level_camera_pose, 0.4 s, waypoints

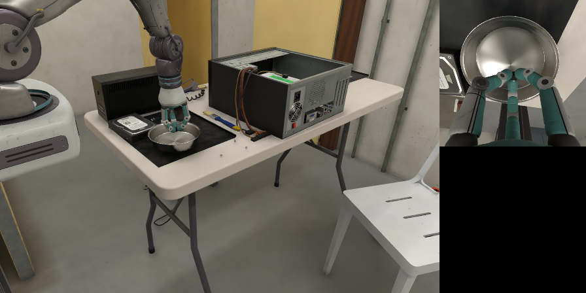R -124 406 848, 3 100 5, 36 3 -93, 6, tips 0 -8 123, 9 5 123, -8 5 123. Camera 466, 0 48 88, 100 0 0
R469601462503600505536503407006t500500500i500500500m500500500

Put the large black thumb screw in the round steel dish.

R468609462500600500536500407000t500506497i493495496m507496496
